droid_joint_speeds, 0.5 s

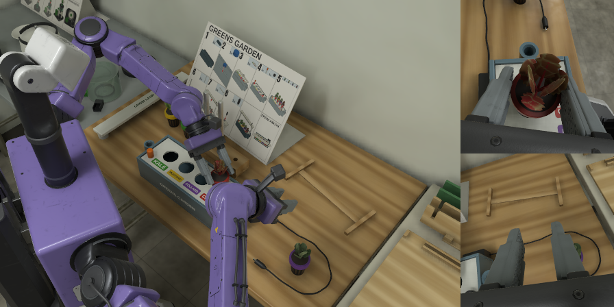R joints 128 79 75 140 50 77 34, 479 -209 264, 76 18 -62, 22 -97 -1, 32. L joints 121 50 59 124 119 35 -43, 423 12 150, 8 -74 -67, -99 -11 1, 53. Torso joints 648. Base. Camera 67 -749 1133, 31 61 -73, 89 -46 0

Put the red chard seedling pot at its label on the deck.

[0.00, 0.00, 0.00, 0.00, 0.00, 0.00, 0.00, 0.66, -0.17, -0.03, -0.08, -0.02, -0.08, -0.18, -0.03, 0.47, 0.000, 0.000, 0.000, 0.000]
